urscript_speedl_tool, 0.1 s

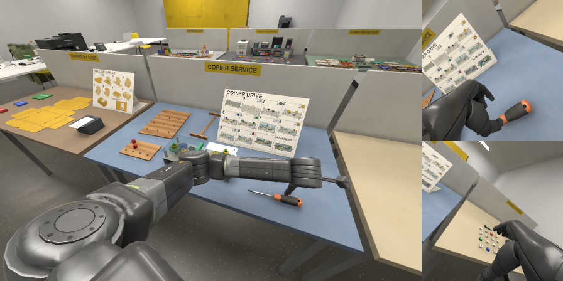R 566 375 -16, 24 91 35, 51 -42 75, 96, tips 15 -12 123, 21 106 124, 4 106 125, -13 107 122, -28 104 102. L 270 512 343, -1 100 -1, -29 -1 -96, 27, tips 15 -18 124, 15 -76 126, 6 -43 74, -10 -41 66, -21 -39 59. Base. Head 37 38. Camera 597, -2 64 77, 100 2 0

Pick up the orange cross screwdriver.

speedl(in_tool([0.000, 0.000, 0.000, 0.01, 0.02, 0.01]), a=5) # right
rq_move(0) # right
set_thumb([0.000, 0.000, 0.000]) # right
set_index([0.000, 0.000, 0.000]) # right
set_middle([0.000, 0.000, 0.000]) # right
set_ring([0.000, 0.000, 0.000]) # right
set_little([0.000, 0.000, 0.000]) # right
speedl(in_tool([0.121, 0.000, 0.044, 0.00, 0.00, 0.00]), a=5) # left
rq_move(182) # left
set_thumb([0.000, 0.000, 0.000]) # left
set_index([0.000, 0.000, 0.000]) # left
set_middle([0.000, 0.000, 0.000]) # left
set_ring([0.000, 0.000, 0.000]) # left
set_little([0.000, 0.000, 0.000]) # left
set_base([0.000, 0.000, 0.00])
set_head([0.00, 0.00])
